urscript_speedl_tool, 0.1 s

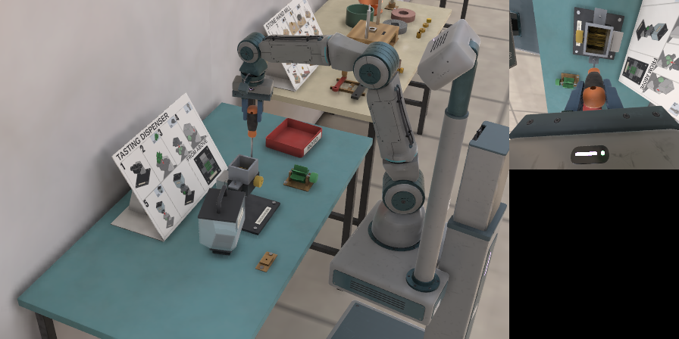R -2 1011 1719, -1 100 4, -98 -2 21, 31. Base. Camera 2092, 0 57 82, 100 0 0

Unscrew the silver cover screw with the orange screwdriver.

speedl(in_tool([-0.001, 0.003, 0.000, -0.12, -0.01, -2.19]), a=5)
rq_move(205)
set_base([0.000, 0.000, 0.00])
